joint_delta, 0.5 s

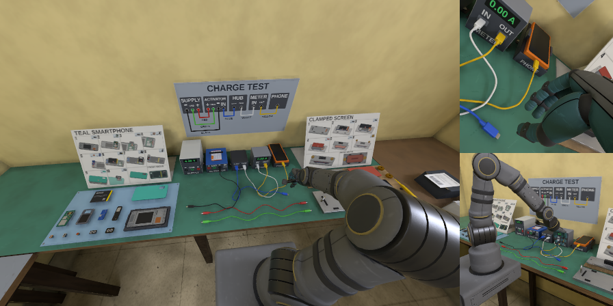R joints -67 -11 -98 136 -17 7 1, 399 -173 103, 1 0 -100, 95 -32 1, 16, tips 13 25 105, 20 54 105, 5 54 106. Torso joints 513. Base. Head -6 44. Camera 21 150 690, 72 -7 -70, -10 -99 0

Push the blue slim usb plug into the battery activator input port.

R196489193505463437537505t500497500i500502500m500502500 B500500500
